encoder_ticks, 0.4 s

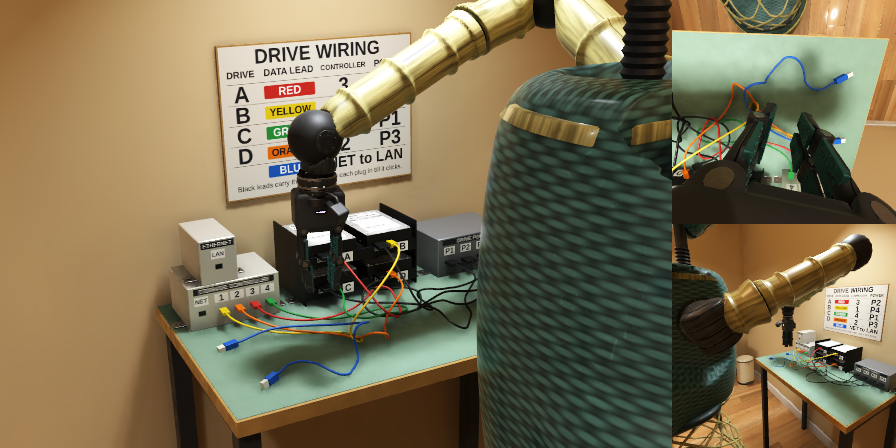R joints 118 18 63 115 -71 -64 -73, 584 82 139, 0 0 -100, 35 94 0, 30. Torso joints 596. Base. Camera -493 692 619, 82 -49 -30, -52 -85 -3
3396,2254,2763,3361,1244,1321,1214,30,596,0,0,2048

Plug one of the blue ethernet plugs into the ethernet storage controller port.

3402,2206,2750,3290,1275,1325,1397,34,596,0,0,2048
